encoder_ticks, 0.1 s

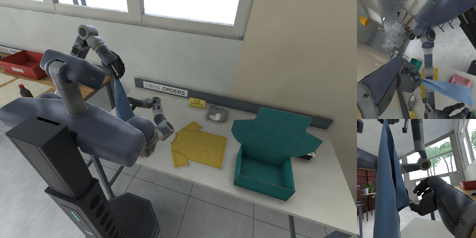R joints -5 59 -51 34 143 -105 -53, 394 104 205, -90 33 -27, 4 70 71, 28, tips 15 25 124, 21 69 125, 4 69 125, -13 69 122, -27 71 109. L joints 31 100 -36 84 133 -100 -44, 351 56 466, 11 -31 -94, 52 83 -21, 0, tips 15 -41 122, 21 -55 124, 4 -55 125, -12 -51 122, -27 -54 110. Torso joints 543. Base. Camera -334 -491 923, 72 22 -66, 33 -94 4
1988,2717,1468,2435,3671,850,1443,28,15,25,124,21,69,125,4,69,125,-13,69,122,-27,71,109,2405,3191,1633,3000,3556,910,1549,0,15,-41,122,21,-55,124,4,-55,125,-12,-51,122,-27,-54,110,543,0,0,2048

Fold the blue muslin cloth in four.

1986,2717,1468,2430,3670,849,1440,29,15,25,124,20,69,125,4,69,125,-13,69,122,-27,71,109,2405,3191,1633,3000,3557,910,1549,0,15,-44,122,21,-53,124,4,-54,124,-12,-51,122,-27,-54,110,543,0,0,2048
